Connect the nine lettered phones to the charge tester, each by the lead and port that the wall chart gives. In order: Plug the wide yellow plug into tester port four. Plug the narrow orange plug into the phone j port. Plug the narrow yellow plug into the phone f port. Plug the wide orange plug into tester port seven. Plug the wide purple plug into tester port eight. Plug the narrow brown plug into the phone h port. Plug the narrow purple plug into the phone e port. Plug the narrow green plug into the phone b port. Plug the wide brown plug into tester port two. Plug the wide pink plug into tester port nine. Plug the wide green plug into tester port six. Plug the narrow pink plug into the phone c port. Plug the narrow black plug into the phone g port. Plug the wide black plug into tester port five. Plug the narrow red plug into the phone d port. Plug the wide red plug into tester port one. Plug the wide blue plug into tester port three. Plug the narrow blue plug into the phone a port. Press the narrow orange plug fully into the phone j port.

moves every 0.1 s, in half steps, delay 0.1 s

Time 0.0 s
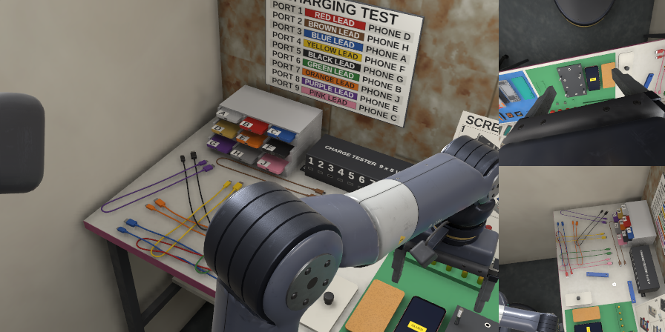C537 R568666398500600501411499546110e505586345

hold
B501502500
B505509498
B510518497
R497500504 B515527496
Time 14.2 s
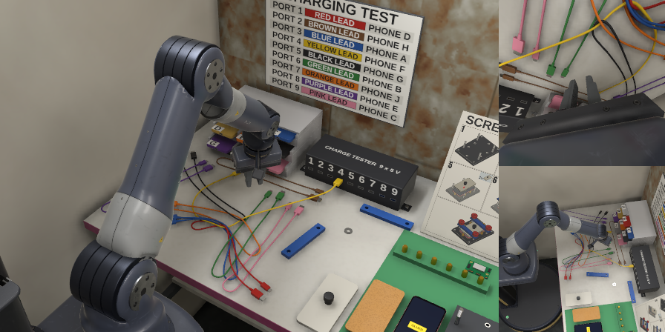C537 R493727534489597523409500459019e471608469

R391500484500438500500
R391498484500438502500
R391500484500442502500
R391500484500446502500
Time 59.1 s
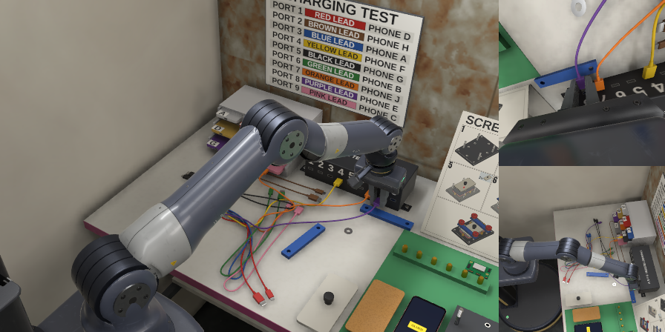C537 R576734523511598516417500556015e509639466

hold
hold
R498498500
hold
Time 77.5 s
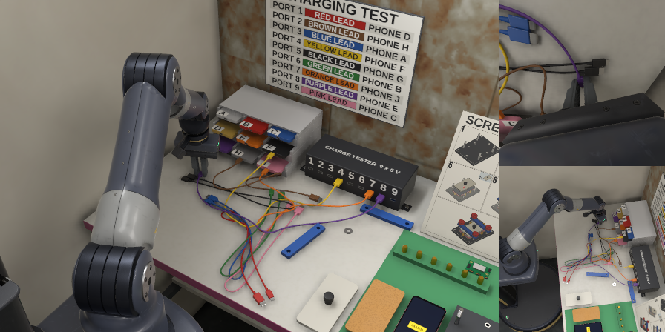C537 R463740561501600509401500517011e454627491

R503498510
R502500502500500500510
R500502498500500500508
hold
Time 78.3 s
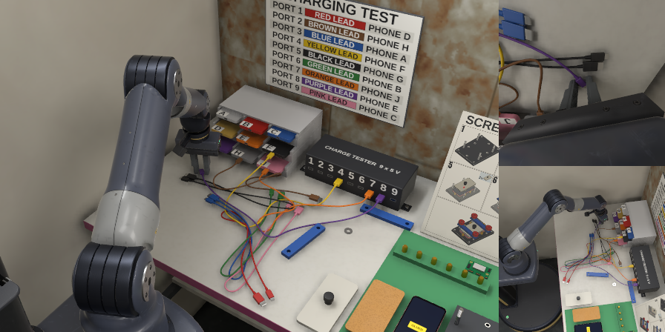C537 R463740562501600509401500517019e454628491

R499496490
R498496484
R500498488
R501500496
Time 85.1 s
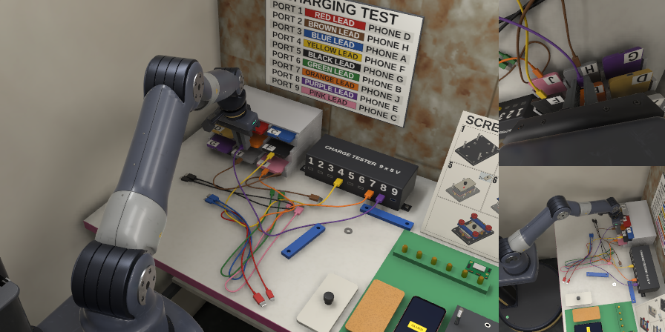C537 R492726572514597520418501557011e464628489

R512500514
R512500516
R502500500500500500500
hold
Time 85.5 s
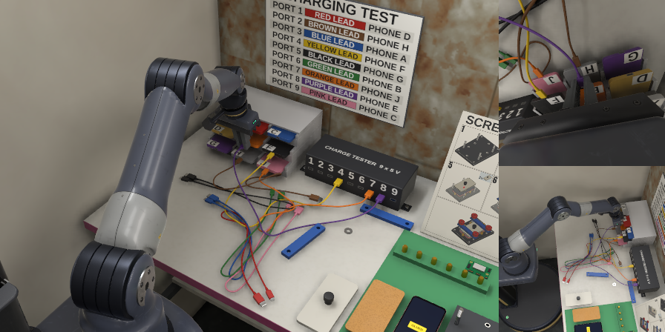C537 R492726572513597518418501557011e464629490

hold
hold
hold
hold
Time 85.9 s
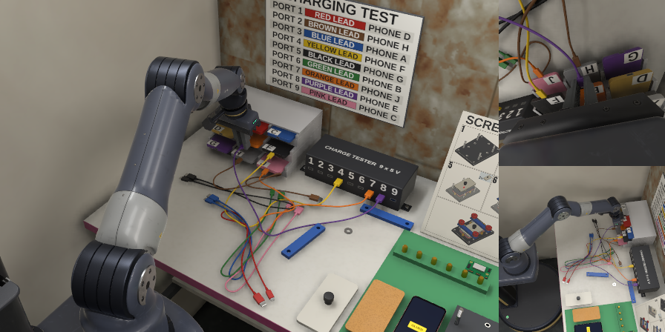C537 R492726572513597518418501557011e464628490

hold
hold
hold
hold
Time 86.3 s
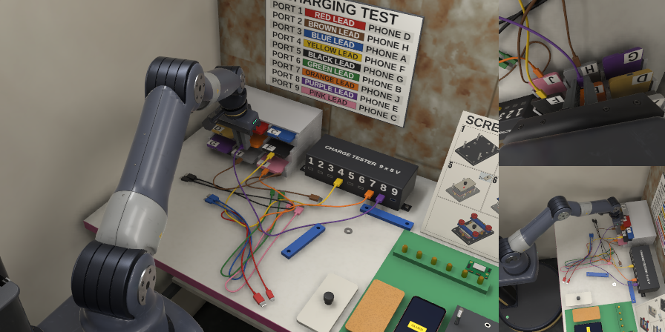C537 R492726572513597518418501557011e464628490

hold
R499500496
R495500489
hold
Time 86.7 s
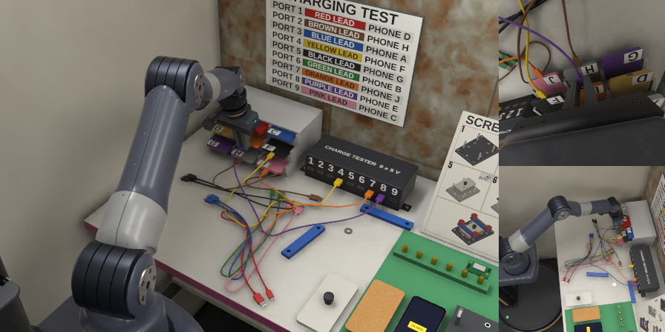C537 R492726572514597519418501557011e464627489

hold
hold
hold
hold
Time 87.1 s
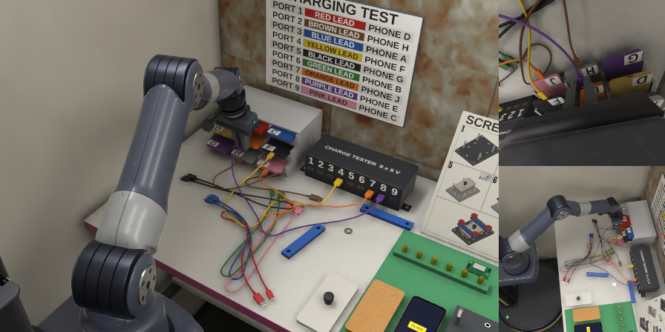C537 R492726572514597519418501557011e464627489

R501502496
R501504496504500501500
R502506498504498499500
R504504503
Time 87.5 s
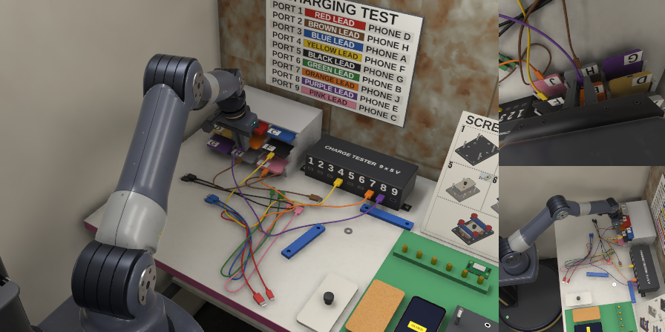C537 R492726572514597521417500556011e464626488

R507504507
R509504507
R509504507
R511504511
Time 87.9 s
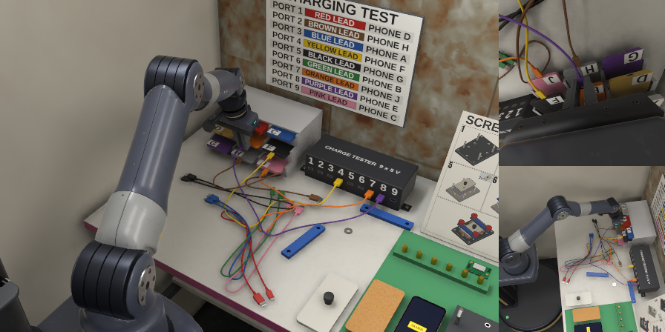C537 R492726572514597520417500556011e464628489

R512504516
R514504518
R502500500500500500500
hold
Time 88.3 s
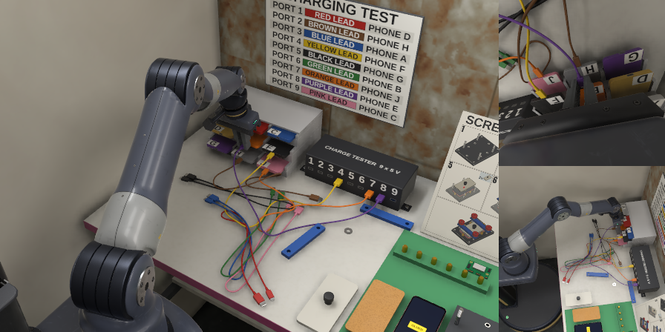C537 R492726572513597518417501556011e464629490

hold
hold
hold
hold
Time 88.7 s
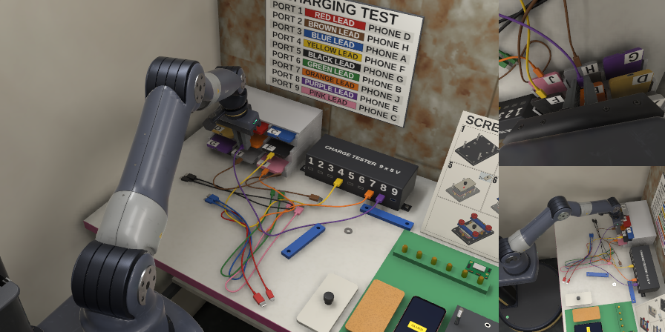C537 R493726572513597518417501556011e464628489

R500502498
R497502494
hold
hold
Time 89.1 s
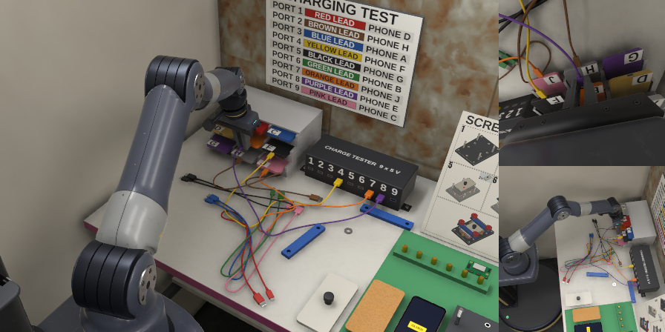C537 R492726572514597519417501556011e464627489

hold
hold
hold
R499502496500500500500
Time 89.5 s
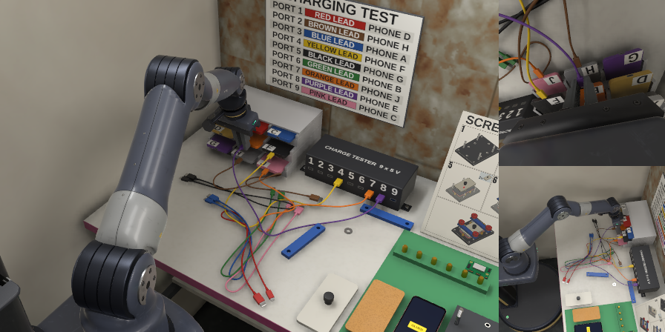C537 R492726572514597519417501556011e464627489

R501506494502500500500
R501508494502500500500
R504508497500502500500
R506508501
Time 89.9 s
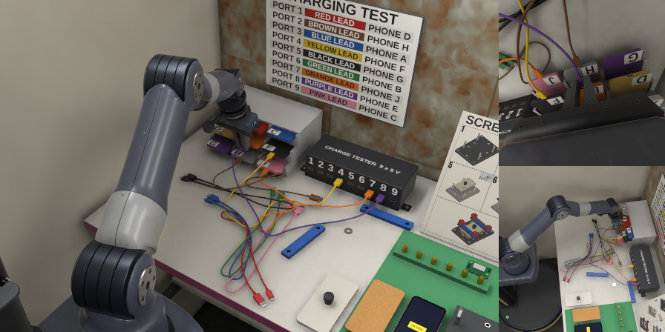C537 R492726572514597521417500556011e464627489

R509508505
R509508507
R513510512
R514510516
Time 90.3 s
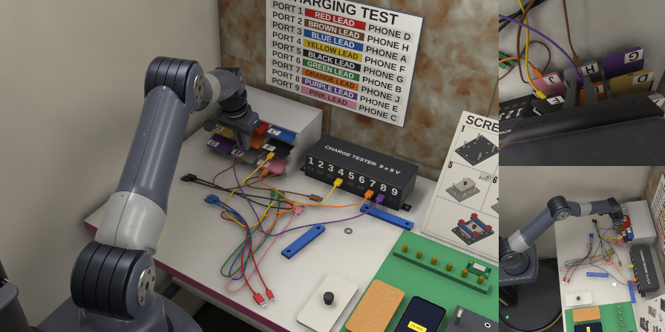C537 R493726572514597519417500556011e464629490

R502500500500500500500
hold
hold
hold
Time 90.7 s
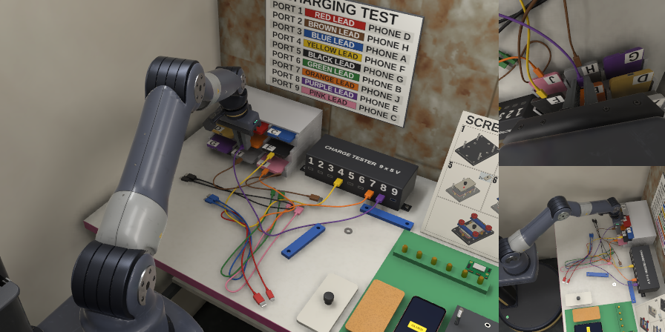C537 R493726572513597519417501556011e464628489

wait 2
R492502487
R479500473502498500500
R461494471500490500500
R450492479500480500500
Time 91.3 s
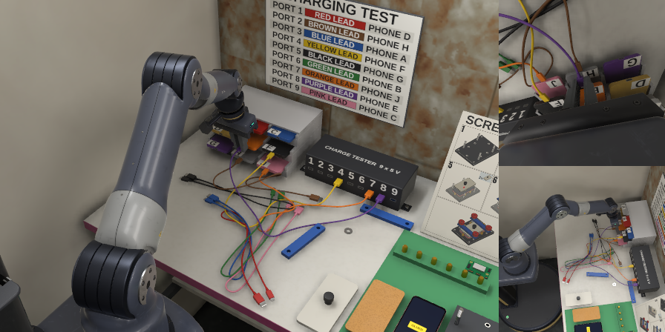C537 R488726568513597520416501554011e462623487

R449498491502472500500
R454508498502468500500
R458514500500466500500
R460516501500466500500
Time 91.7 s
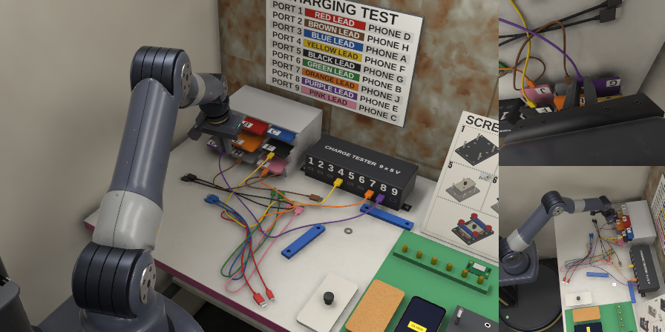C537 R478727568509597523405501532011e458621486

R462518501502466502500
R462520501502466502500
R460528501502466500500
R464536501502470500500
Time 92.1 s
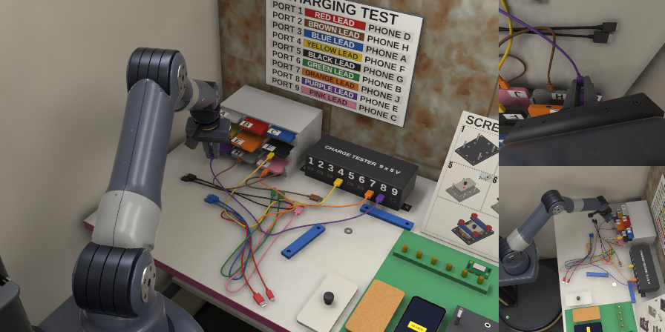C537 R469733569502597525400500507011e456623488

R476540499502482500500
R492536499
R498520498
hold
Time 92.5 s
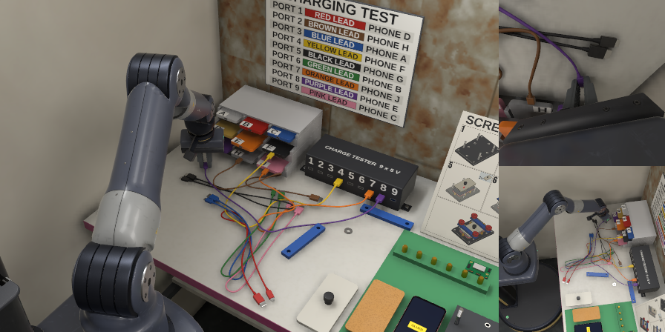C537 R466740569500596526400500499011e455627490

R500502498
hold
hold
R500498498
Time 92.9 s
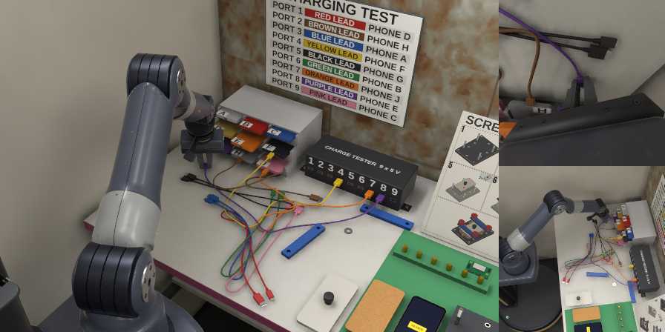C537 R466740569500596526400500499011e455627490

hold
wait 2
R500498498500500500510
hold
hold
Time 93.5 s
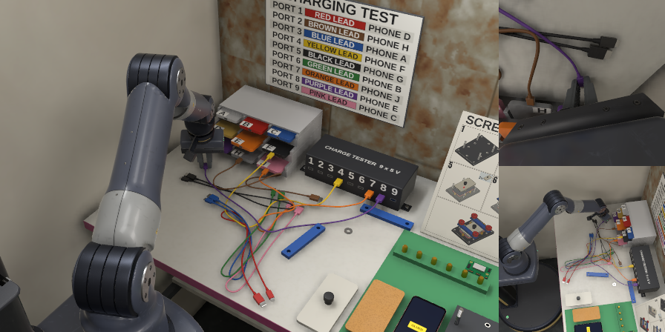C537 R466740569500597526400500499017e455627490

hold
R500494498
R500486498
R501472496
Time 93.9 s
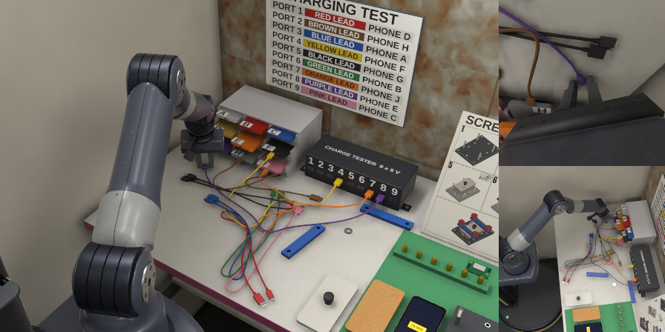C537 R466739569500597526400500499021e455626490

R501454496
R500454498
R500472498
hold
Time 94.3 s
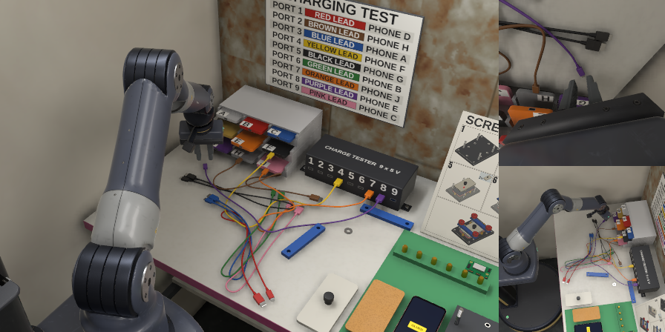C537 R465731569500596526400500499021e455622487

hold
hold
hold
R501516494500490500500
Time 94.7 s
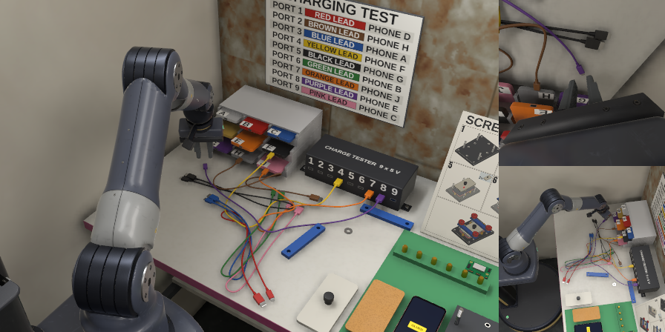C537 R465731569500597526400500499021e455622487

R499534492500482502500
R501536492502482502500
R501528494502488500500
R499522496500494500500
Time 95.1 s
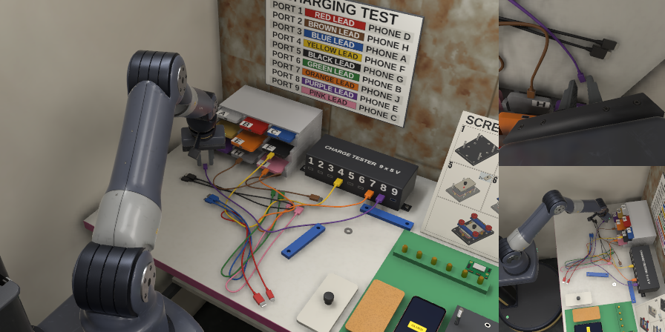C537 R466738568496596526401500487021e456625489

R498516498
R500508498
hold
R500504498500500500479
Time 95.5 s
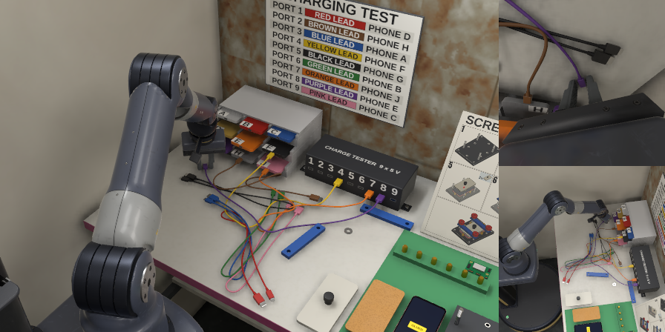C537 R465740568496596526401500487021e457626490

hold
hold
hold
hold
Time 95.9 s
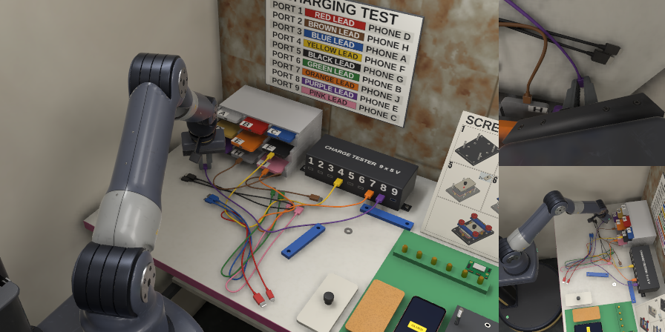C537 R465740568496596526401500487011e457626490

hold
R504486497
R511468495500504500500
R531454494502524500500
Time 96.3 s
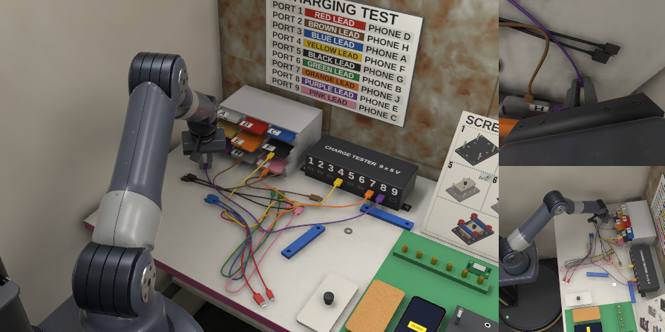C537 R466737568496596526401500488011e457624489

R550456490502548500500
R556458489500558498500
R550462488500560498500
R550460488500562500500
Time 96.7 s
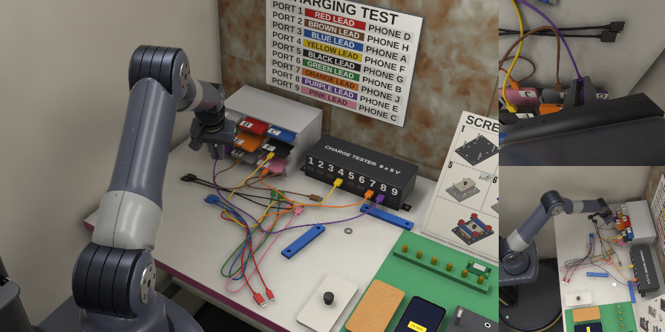C537 R477728566507596526404500528011e459619485

R552462491500556500500
R543486498500538498500
R530510502500518498500
R516512502500506500500
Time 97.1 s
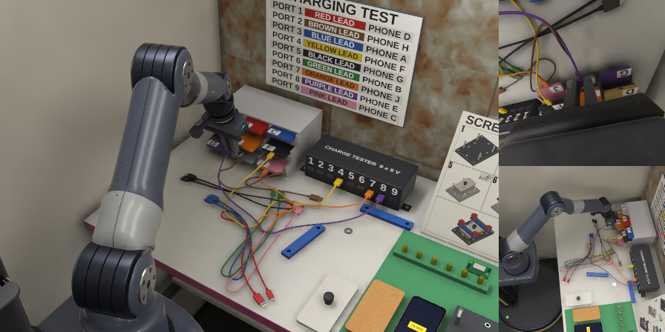C537 R486725565515596522416500555011e461620484

hold
R500498498
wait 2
R502498498
R504496503500502500500
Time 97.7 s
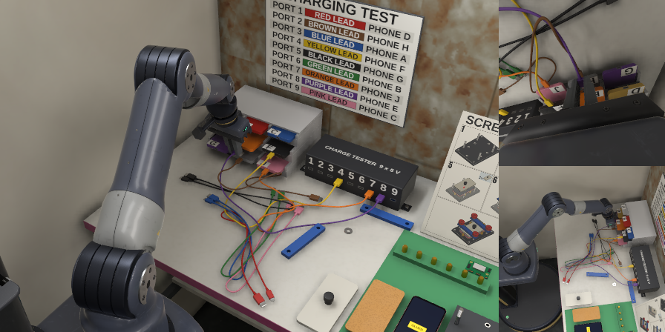C537 R487726566515596522417500555011e461620485

R505494505
R507496507
R507498507
R507498507
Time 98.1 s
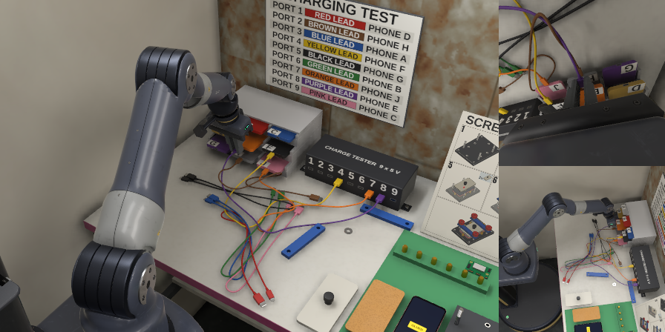C537 R488725567515596522417500556011e462622486

R507498507
R507498507
R507498507
R507498509
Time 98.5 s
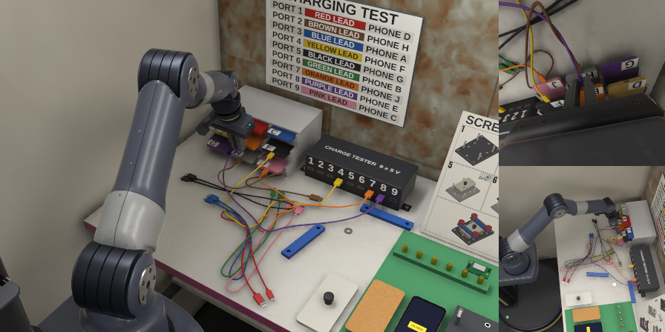C537 R490725569515596522417500556011e462623487

R505498507
R505498507
R507498507
R507498509
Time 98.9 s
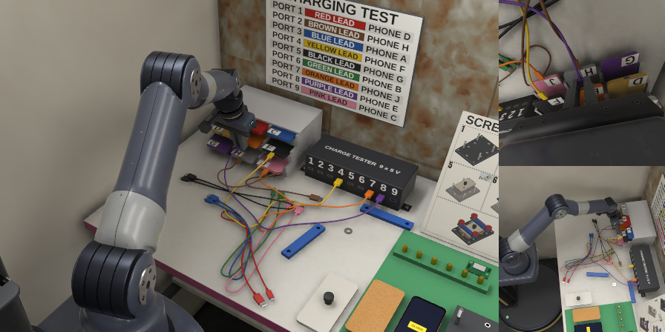C537 R491725571515596522417500556011e463625488

R509498509
R509498511
R510498513
R507498511
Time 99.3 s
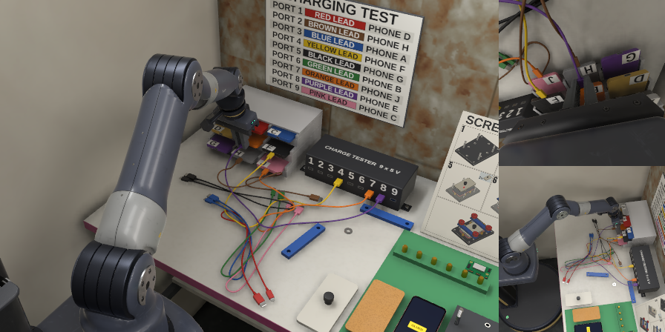C537 R492725573514597521417500556011e464627489

hold
R505498509
R501498504
R500498500
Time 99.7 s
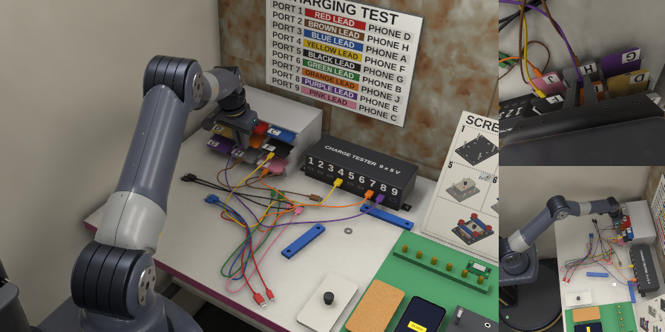C537 R492725573514597521417500556011e464627489

hold
R500498500
hold
hold
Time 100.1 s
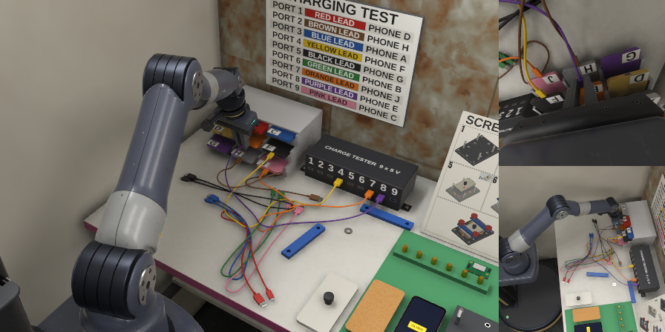C537 R492725573515596522417500556011e464626488

R500498500502500500510
R500498500502500500505
hold
hold
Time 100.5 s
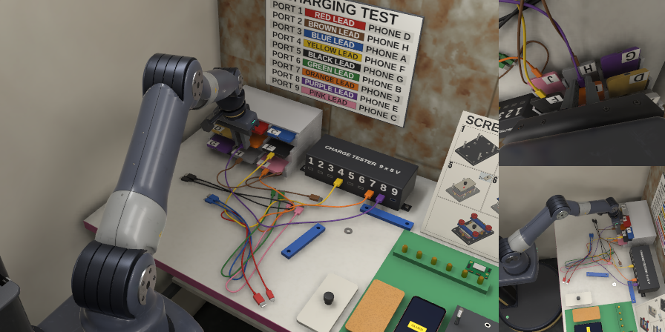C537 R492725573515596522417500556016e464626488

R500490498
R501474496
R509468481500496500500
R522476452500488500500
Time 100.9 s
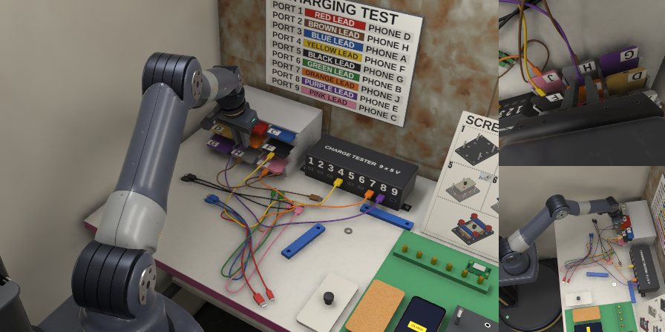C537 R492722572515596523417500556016e464623486

R537486432500478500503
R542494423500472500500
R542498423500468500500
R542498425500468500500
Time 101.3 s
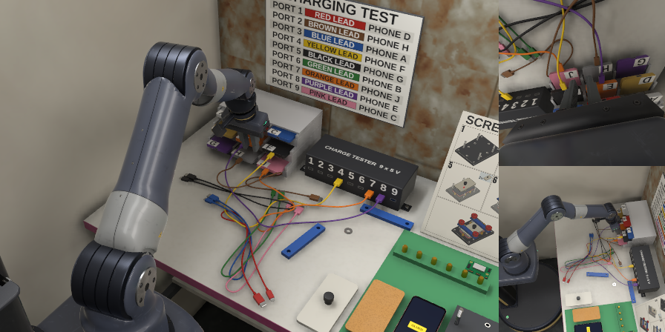C537 R500720558511596525409500541019e469614477

R542498425498468502500
R540498427498470502500
R535502436500478500500
R524514457500488500500
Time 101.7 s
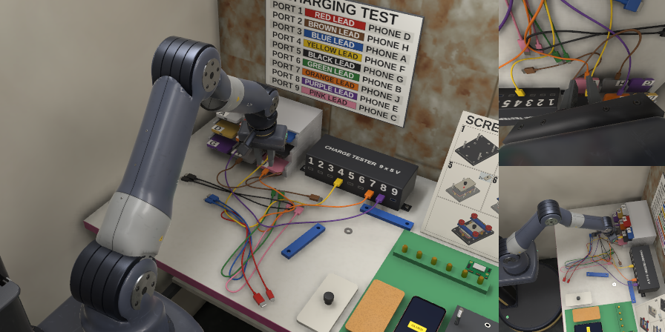C537 R509720542504596526402499519019e474609468

R511518479
R503510492
hold
hold
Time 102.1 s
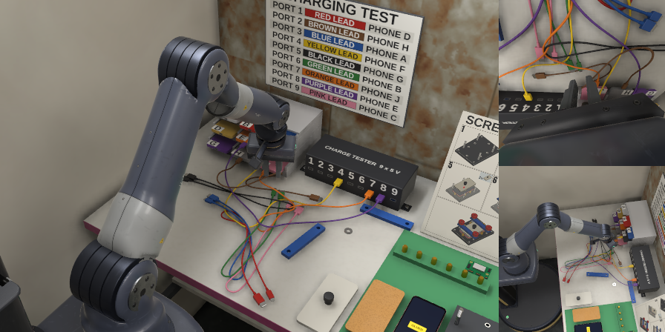C537 R511722538504596526401499515019e476609468

hold
hold
R504514513492504501500
R511528528486508502500
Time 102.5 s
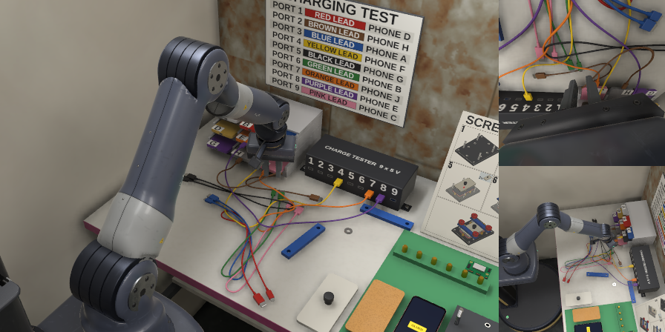C537 R511723539504597525401499516019e476611470

R512534532482510502500
R512530530484510502500
R507522521
R505514511498502502500
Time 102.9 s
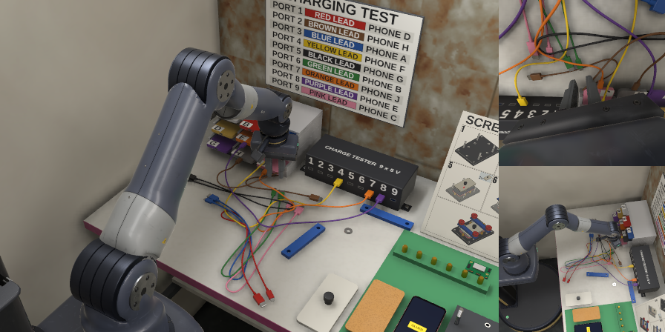C537 R514730546503599513403500523019e479621478

R501516504
R502526500
R500530498
R500528498
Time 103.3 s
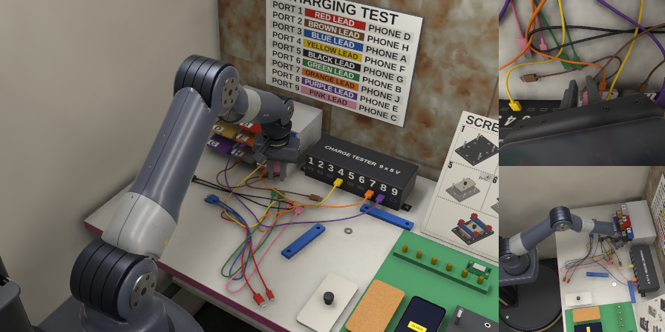C537 R514735547502599512403499523019e480625481

R500520500
R500514498
R497506492
R494500485
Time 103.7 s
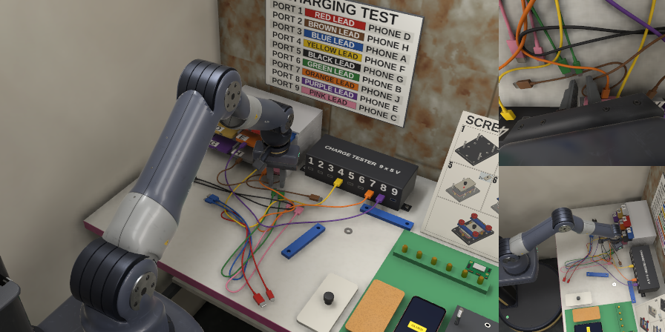C537 R514739547502599513403499523019e481627482

R494498487
R496500487
R493500473
R489498458
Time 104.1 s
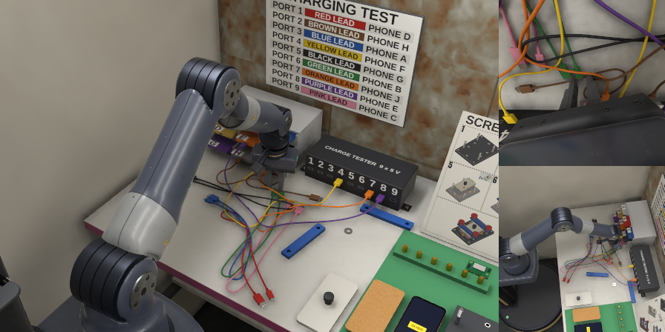C537 R513739544502599513403499523019e480624480

R492498469
hold
hold
hold
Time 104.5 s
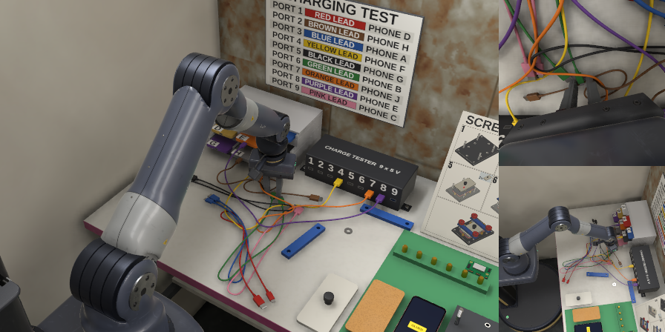C537 R512739539502599513403499523019e480622478

hold
R500500498500498500481
hold
hold
